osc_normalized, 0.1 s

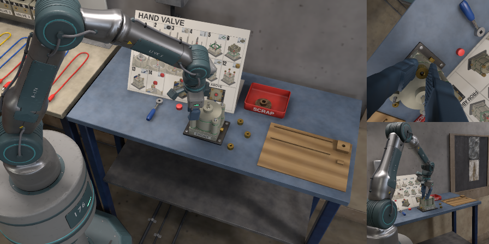R 436 341 111, -10 18 -98, -42 88 21, 19. Base. Camera 730 -508 1055, -24 62 -75, 94 35 -1

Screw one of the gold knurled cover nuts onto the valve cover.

[0.013, 0.000, 0.000, -0.001, 0.002, -0.338, 1.00, 0.000, 0.000, 0.000]
